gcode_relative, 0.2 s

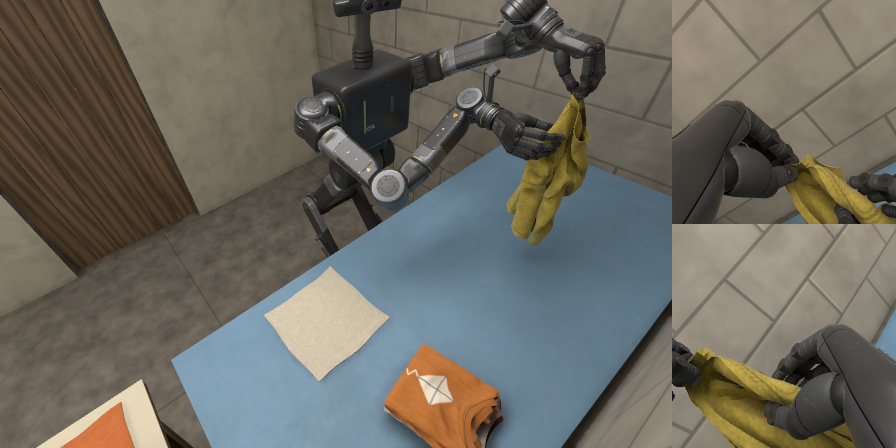R 577 70 1247, 86 50 -8, 50 -87 0, 21, tips 15 27 124, 21 61 126, 4 63 125, -13 64 122, -28 62 109. L 581 101 1338, 42 0 -91, -91 1 -42, 0, tips 14 -41 125, 21 -51 126, 4 -50 125, -12 -47 122, -28 -48 109. Base. Camera 873 -732 1712, -61 39 -69, 61 79 -9

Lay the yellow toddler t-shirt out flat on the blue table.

T1 G91 G1 X0.0 Y0.0 Z0.0 A0.0 B0.0 C0.0 S11.3
T1 M100 (thumb) 0.1 2.5 0.0
T1 M100 (index) 0.0 -3.7 0.1
T1 M100 (middle) 0.0 -3.1 0.0
T1 M100 (ring) 0.0 -3.1 0.0
T1 M100 (little) -0.1 -2.1 0.0
